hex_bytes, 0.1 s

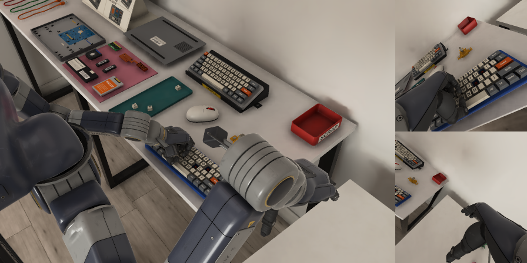R 124 554 363, 0 100 0, 74 0 67, 96, tips 15 -12 123, 21 106 124, 4 106 125, -13 107 122, -28 104 102. L -97 887 765, 0 100 0, -74 0 -68, 4, tips 18 -33 106, 18 -61 108, 6 -43 74, -10 -40 66, -22 -39 59. Base. Camera 920, -4 71 70, 100 5 0

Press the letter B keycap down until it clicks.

8008008008008008000008008008008008008008008008008008008008008008007E37FB7C8800800800FD68008008007FE814800800800800800800800800800800800800800
